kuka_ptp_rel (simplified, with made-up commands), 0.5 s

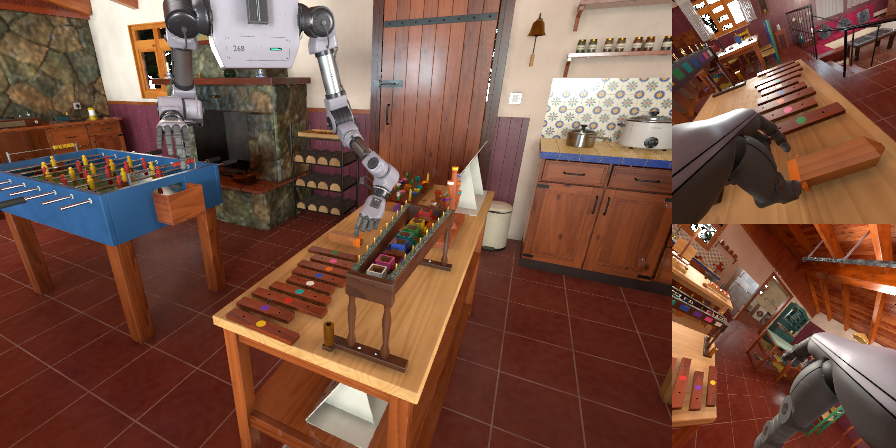R joints -43 6 139 0 -29 0, 329 -279 370, 50 -3 -87, 87 9 49, 96, tips 15 -12 123, 26 105 124, 5 106 125, -16 106 122, -40 102 103. L joints -6 15 76 56 -59 -58, 325 271 59, -20 -17 -97, -75 66 4, 25, tips 15 -19 124, 23 -74 125, 5 -44 74, -11 -40 66, -27 -37 59. Torso joints 711. Base. Camera 1394 -246 574, -86 34 -38, 37 93 -1

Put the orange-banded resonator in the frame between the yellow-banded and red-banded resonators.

L: PTP_REL {A1 4.47, A2 -1.04, A3 -11.50, A4 2.82, A5 3.66, A6 -7.16}
L: GRIP(25.2)
